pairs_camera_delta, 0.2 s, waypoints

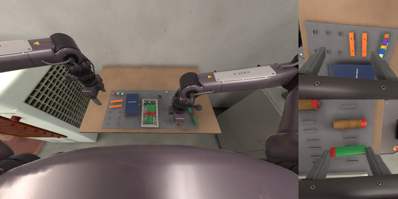R 144 103 589, 0 50 87, 1 87 -50, 63. L -269 -16 559, 0 53 85, 2 -85 53, 80. Base. Head 0 58. Camera 625, 0 -53 -85

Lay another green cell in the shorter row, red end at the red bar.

R: position x=-52 y=-2 z=+1 rotation rx=+0.9 ry=-0.1 rz=+0.7 grip=-5 | L: position x=+0 y=+0 z=+0 rotation rx=+0.1 ry=+0.1 rz=+0.0 | base forward=+0 left=+0 turn_left=+0.0
